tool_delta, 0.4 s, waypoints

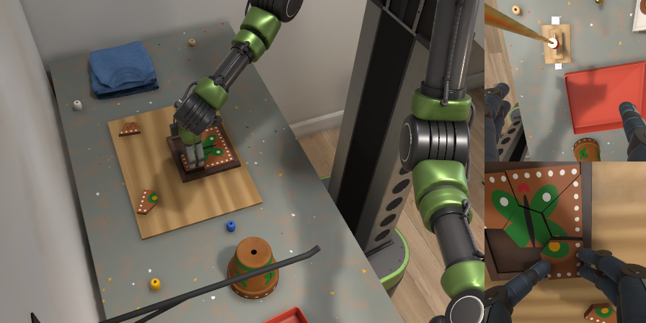R -132 1103 919, 0 100 0, 37 0 -93, 33, tips 0 -26 145, 12 24 147, -12 24 147. L 243 906 268, -2 100 0, -98 -2 -22, 126, tips 0 75 145, 12 -74 147, -12 -74 147. Base. Camera 1164, 0 77 63, 100 0 0

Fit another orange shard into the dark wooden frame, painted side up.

R500501505500501501485t500522492i500482494m500482494 L500500500 B500500500
